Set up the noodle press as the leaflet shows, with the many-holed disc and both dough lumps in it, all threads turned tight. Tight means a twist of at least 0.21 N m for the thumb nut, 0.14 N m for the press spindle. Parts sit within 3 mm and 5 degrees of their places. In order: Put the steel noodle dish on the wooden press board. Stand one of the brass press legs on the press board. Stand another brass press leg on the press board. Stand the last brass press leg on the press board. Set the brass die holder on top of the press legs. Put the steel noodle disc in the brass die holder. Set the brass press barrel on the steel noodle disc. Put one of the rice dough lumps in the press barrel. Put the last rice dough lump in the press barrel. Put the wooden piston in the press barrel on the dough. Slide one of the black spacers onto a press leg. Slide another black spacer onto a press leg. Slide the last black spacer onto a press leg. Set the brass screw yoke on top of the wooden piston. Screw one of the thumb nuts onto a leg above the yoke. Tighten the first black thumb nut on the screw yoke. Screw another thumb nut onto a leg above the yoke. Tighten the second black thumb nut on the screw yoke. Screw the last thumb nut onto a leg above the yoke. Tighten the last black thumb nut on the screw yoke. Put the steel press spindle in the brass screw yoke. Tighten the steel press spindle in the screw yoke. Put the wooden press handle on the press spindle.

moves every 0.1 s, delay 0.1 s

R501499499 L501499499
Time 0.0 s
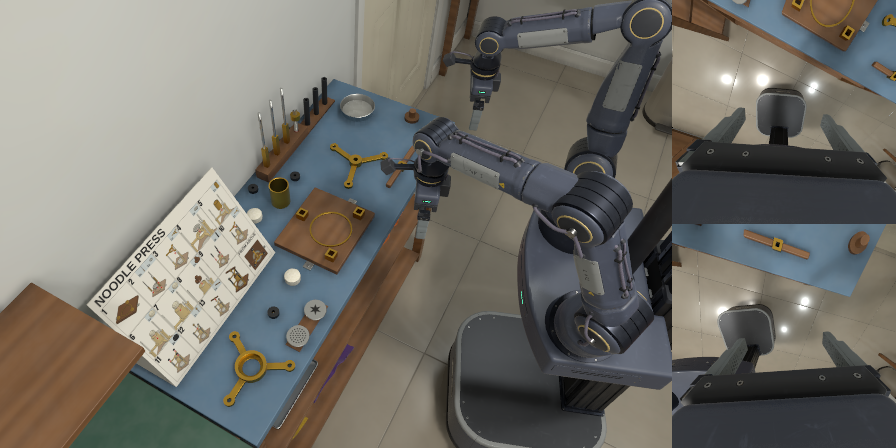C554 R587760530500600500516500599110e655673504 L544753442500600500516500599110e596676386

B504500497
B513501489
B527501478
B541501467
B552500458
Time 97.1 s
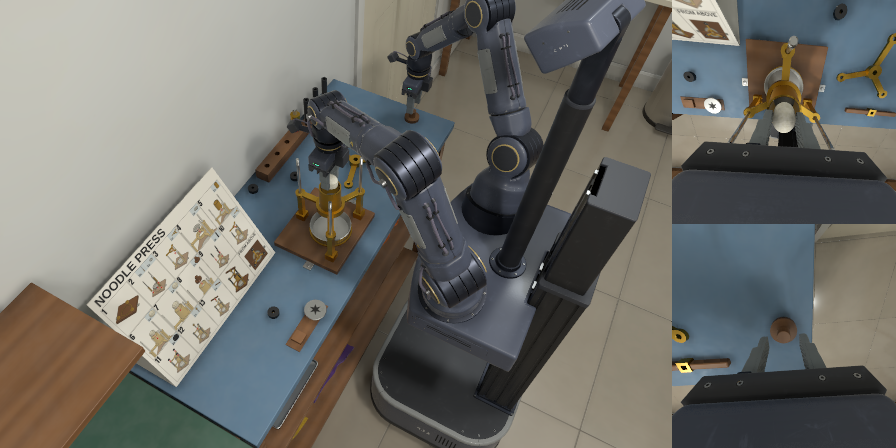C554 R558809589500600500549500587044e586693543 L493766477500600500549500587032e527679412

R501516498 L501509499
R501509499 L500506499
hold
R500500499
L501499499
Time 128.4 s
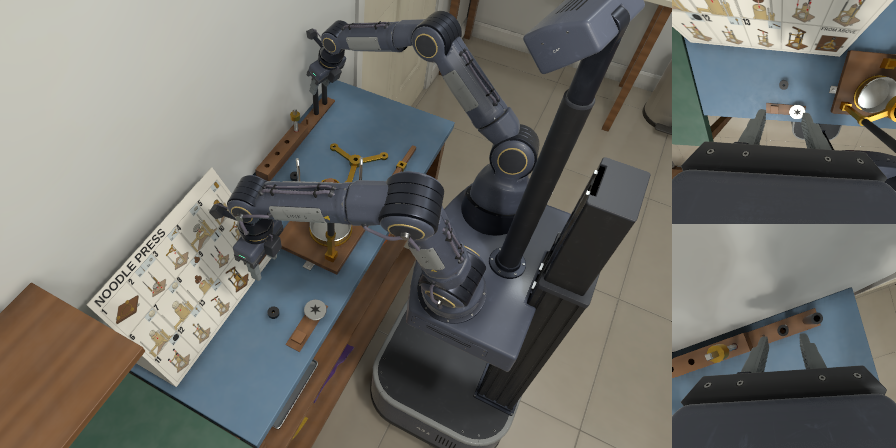C554 R484790592475594524570500572045e557704534 L457764416500600500549500587052e528680391

R500504500
R498509502
R496517504
R495524506
R495527507
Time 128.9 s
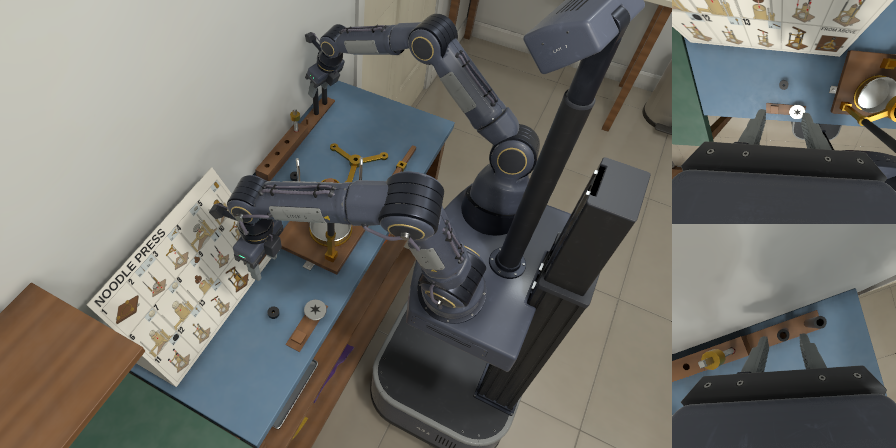C554 R483795593475594524570500572045e555707536 L457764416500600500549500587052e527680391

R494523506
R496515503
R499508502
R500503501
hold
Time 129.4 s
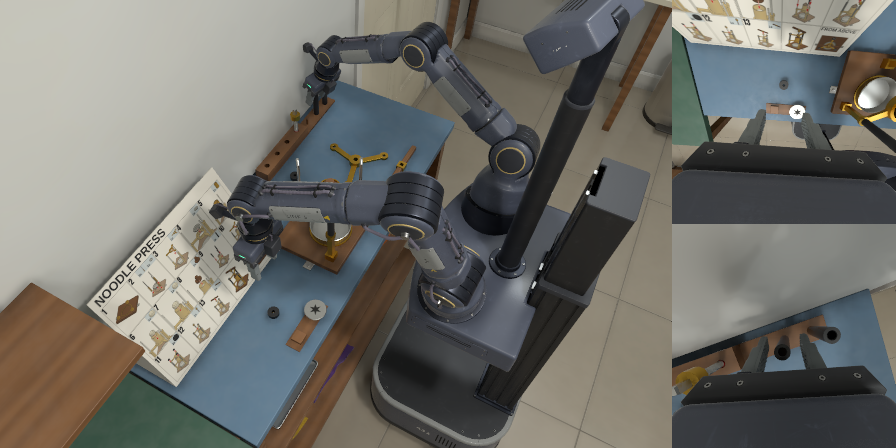C554 R480804595475594524570500572045e551714538 L457764416500600500549500587052e528680391

hold
R501499499500501500460
R501499499500501500460
R501499499500500500460
hold
R501499500500500500467
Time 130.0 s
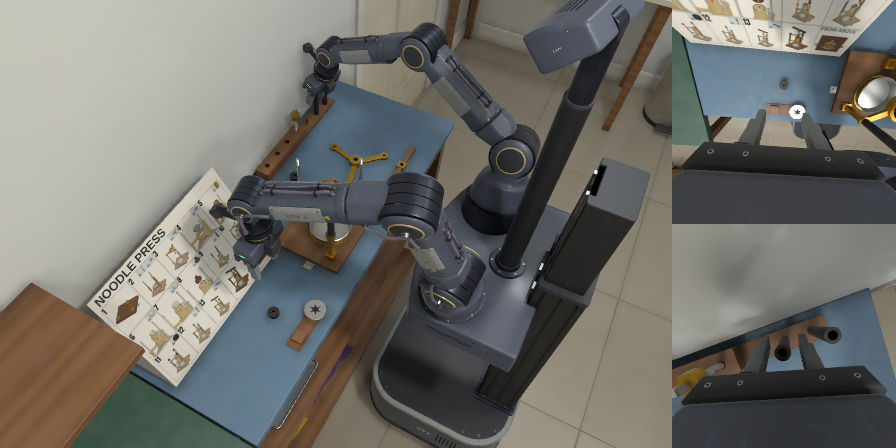C554 R480804595476594524570500571033e551714538 L457764416500600500549500587052e528680391

hold
R501498500
R501494500
R501488500
R501479499
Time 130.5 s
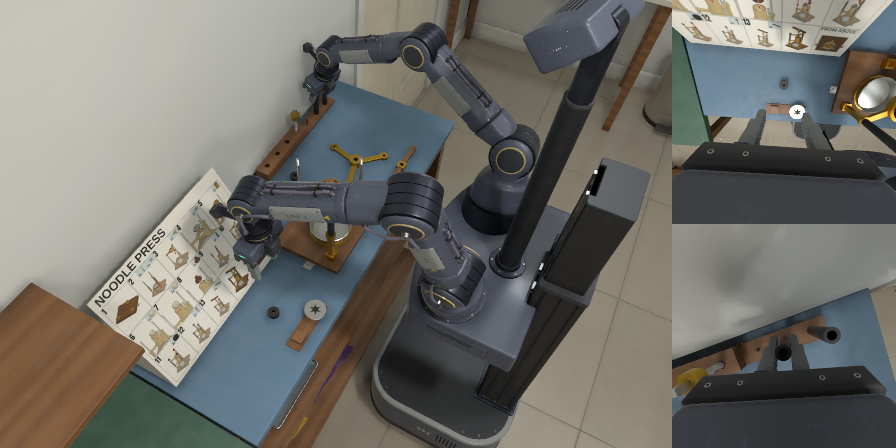C554 R480804595476594524570500571017e551714538 L457764416500600500549500587052e528680391

R501473499
R501475500
R501483500
R501492500
hold
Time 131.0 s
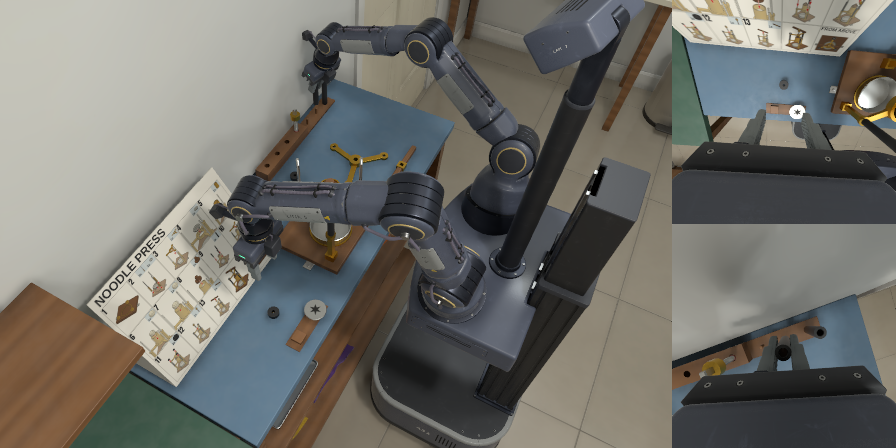C554 R480793595476594524570500571017e553710537 L457764416500600500549500587052e527680391

hold
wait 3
R501499498
hold
hold
hold
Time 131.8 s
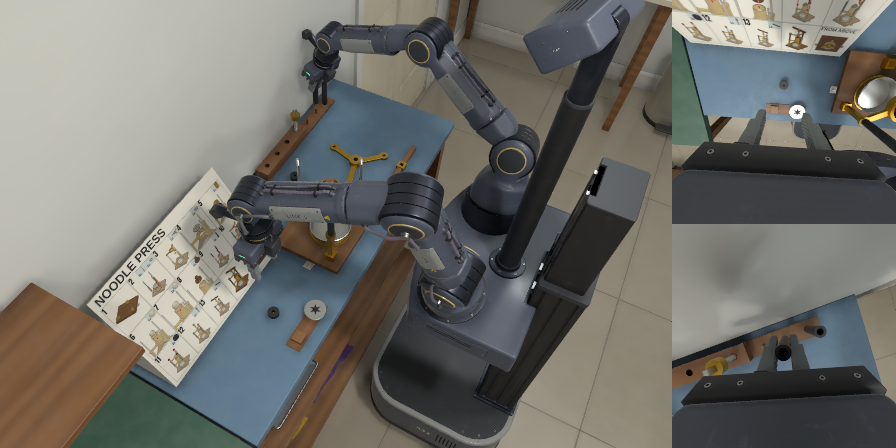C554 R480793595476594524570500571016e553709537 L457764416500600500549500587052e528680391

R500497494500499500500
R500493487
R499486475500498500500
R499480465500498500500
R498475456500497500500
R498473452500496500500
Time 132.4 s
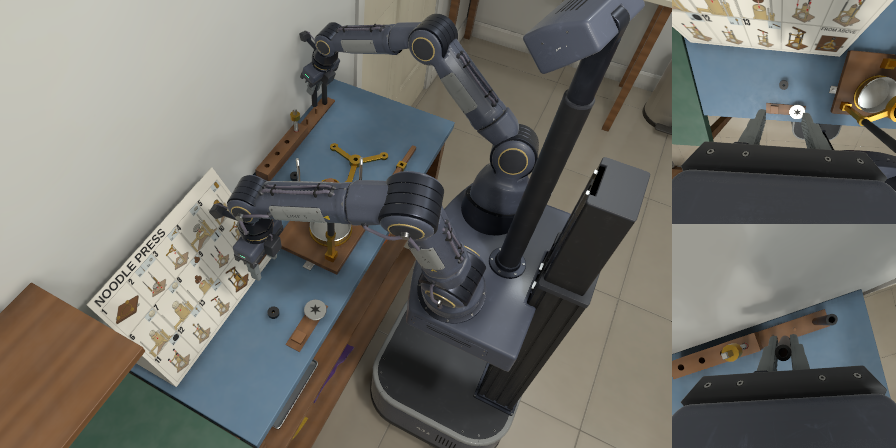C554 R479788586475594523569500573017e555703531 L457764416500600499549500587052e528680391

R498473449500496500500
R497473449500497500500
R497473450500497500500
R497472450500496500500
R498472449500496500500
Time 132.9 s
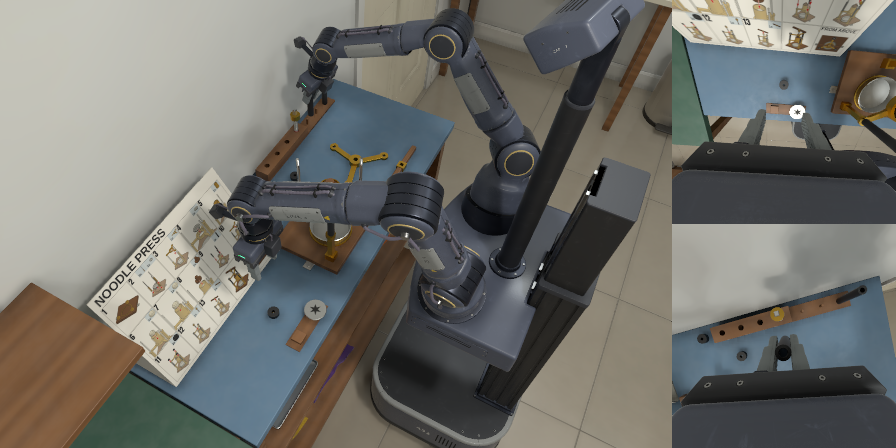C554 R477774560473594522564500577017e561692518 L457764416500600500549500587052e527680391

R498473450499497500500
R498473450499497499500
R497473450500496499500
R497472449500496500500e506492476
R498472449500496500500
